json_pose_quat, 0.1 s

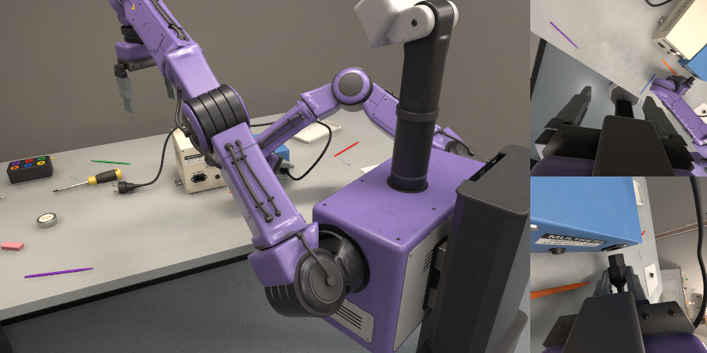R 522 -183 44, 6 -88 -47, -20 -47 86, 28. L 556 188 356, 0 0 -100, 0 -100 0, 94. Base. Camera -250 614 647, 64 -59 -49, -69 -72 -4
{"right": {"position": [0.522, -0.183, 0.044], "rotation": [0.509, 0.854, -0.072, 0.080], "gripper": 0.028}, "left": {"position": [0.556, 0.188, 0.356], "rotation": [0.000, -1.000, 0.000, -0.001], "gripper": 0.094}, "base": [0.000, 0.000, 0.000]}

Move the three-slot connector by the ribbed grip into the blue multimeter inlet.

{"right": {"position": [0.530, -0.186, 0.045], "gripper": 0.000}}
